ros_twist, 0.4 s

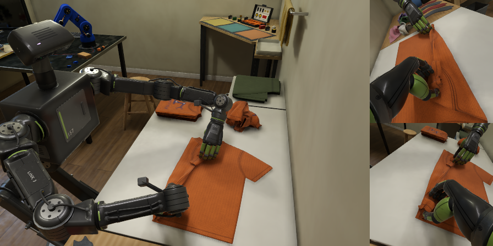R 487 -152 34, -38 -1 -93, 5 100 -3, 45, tips 15 16 124, 21 77 125, 4 77 126, -12 77 122, -27 79 109. L 557 161 33, -25 -1 -97, -5 100 1, 45, tips 15 -16 124, 21 -76 125, 4 -77 125, -12 -77 121, -28 -79 109. Base. Camera 729 -707 776, -23 80 -56, 96 27 -2

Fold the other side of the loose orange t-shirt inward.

right_twist: {linear: {x: 0.004, y: -0.001, z: -0.001}, angular: {x: 0.00, y: 0.00, z: 0.00}}
right_gripper: {position: 0.046}
right_thumb: {thumb_x: 0.000, thumb_y: 0.000, thumb_z: 0.000}
right_index: {index_x: 0.000, index_y: 0.000, index_z: 0.000}
right_middle: {middle_x: 0.000, middle_y: 0.000, middle_z: 0.000}
right_ring: {ring_x: 0.000, ring_y: 0.000, ring_z: 0.000}
right_little: {little_x: 0.000, little_y: 0.000, little_z: 0.000}
left_twist: {linear: {x: 0.004, y: 0.000, z: -0.001}, angular: {x: 0.00, y: 0.00, z: 0.00}}
left_gripper: {position: 0.045}
left_thumb: {thumb_x: 0.000, thumb_y: 0.000, thumb_z: 0.000}
left_index: {index_x: 0.000, index_y: 0.000, index_z: 0.000}
left_middle: {middle_x: 0.000, middle_y: 0.000, middle_z: 0.000}
left_ring: {ring_x: 0.000, ring_y: 0.000, ring_z: 0.000}
left_little: {little_x: 0.000, little_y: 0.000, little_z: 0.000}
cmd_vel: {linear: {x: 0.000, y: 0.000}, angular: {z: 0.000}}
